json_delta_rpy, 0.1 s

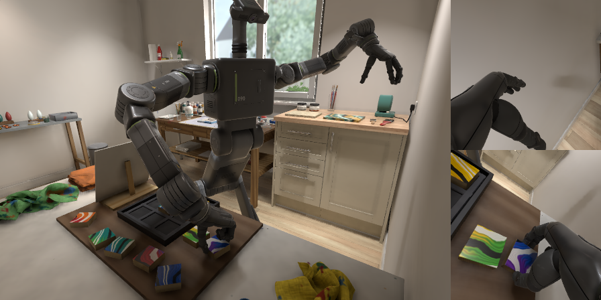R 428 -354 34, 0 0 -100, -22 98 -1, 50, tips 15 16 124, 24 81 125, 6 81 125, -10 40 63, -21 39 57. L 363 397 430, 1 0 -100, -100 0 -1, 96, tips 15 12 123, 21 -106 124, 4 -106 125, -13 -107 122, -28 -104 102. Base. Camera 898 -575 470, -83 46 -31, 49 87 -2

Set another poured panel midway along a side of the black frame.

{"right": {"position": {"x": -0.3, "y": -0.4, "z": 7.0}, "grip": 0.37, "thumb": {"thumb_x": -0.5, "thumb_y": -3.5, "thumb_z": 1.4}, "index": {"index_x": -0.1, "index_y": 1.6, "index_z": 0.4}, "middle": {"middle_x": 0.3, "middle_y": 2.1, "middle_z": 0.9}, "little": {"little_x": 0.6, "little_y": 0.5, "little_z": -1.5}}}
